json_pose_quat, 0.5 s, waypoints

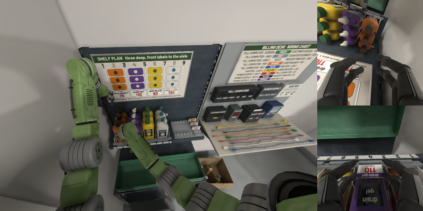R 542 117 985, 29 0 -96, 0 100 0, 64, tips 18 -40 147, 18 40 147, -18 41 147, -18 -42 147. L 639 250 1294, 36 3 -93, -27 96 -7, 29, tips 19 23 147, 18 -23 147, -18 -23 147, -18 23 147. Base. Camera 119 -7 1691, 75 -8 -65, -11 -99 0
{"right": {"position": [0.542, 0.117, 0.985], "rotation": [0.146, -0.002, 0.989, 0.000], "gripper": 0.064, "thumb": [0.018, -0.040, 0.147], "index": [0.018, 0.040, 0.147], "middle": [-0.018, 0.041, 0.147], "ring": [-0.018, -0.042, 0.147]}, "left": {"position": [0.639, 0.250, 1.294], "rotation": [0.183, -0.140, 0.973, -0.012], "gripper": 0.029, "thumb": [0.019, 0.023, 0.147], "index": [0.018, -0.023, 0.147], "middle": [-0.018, -0.023, 0.147], "ring": [-0.018, 0.023, 0.147]}, "base": [0.000, 0.000, 0.000]}

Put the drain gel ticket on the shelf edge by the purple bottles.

{"right": {"position": [0.551, 0.117, 0.970], "middle": [-0.018, 0.023, 0.145], "ring": [-0.018, -0.022, 0.145]}, "left": {"thumb": [0.018, 0.023, 0.146], "middle": [-0.018, -0.024, 0.147]}}
